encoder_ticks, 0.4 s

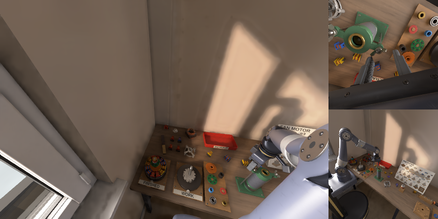R joints 24 24 95 0 61 -68, 428 -164 209, 1 0 -100, -69 72 0, 42. Torso joints 523. Base. Camera 24 179 764, 77 24 -59, 30 -95 0
2324,2324,3127,2050,2737,1275,42,523,0,0,2048

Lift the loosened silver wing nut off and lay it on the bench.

2349,2324,3133,2050,2730,1248,42,523,0,0,2048
